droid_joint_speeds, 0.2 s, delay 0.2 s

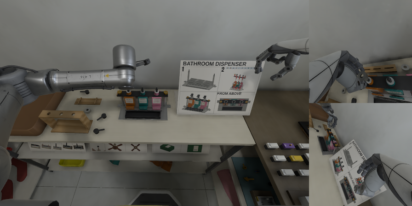R joints 103 104 -104 123 105 -42 -1, 550 -415 327, 0 0 -100, 82 57 0, 36, tips 14 24 134, 26 77 136, 7 77 135, -11 43 71. L joints 64 46 -70 118 41 -102 109, 637 149 186, -1 0 -100, -87 -49 1, 26, tips 15 -28 134, 26 -70 136, 6 -69 135, -11 -46 60. Torso joints 784. Base. Head 1 51. Camera 132 0 653, 63 1 -78, 2 -100 0

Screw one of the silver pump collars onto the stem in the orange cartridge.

[0.00, 0.00, 0.00, 0.00, 0.00, 0.00, 0.00, 0.65, 0.000, 0.000, 0.000, 0.000, 0.000, 0.000, 0.000, 0.000, 0.000, 0.000, 0.000, 0.000, 0.00, 0.00, 0.00, 0.00, 0.00, 0.00, 0.00, 0.90, -0.004, 0.027, 0.009, 0.003, -0.008, 0.001, 0.001, -0.009, 0.005, 0.000, 0.000, 0.000, 0.000, 0.000, 0.000, 0.00, 0.00, 0.00]
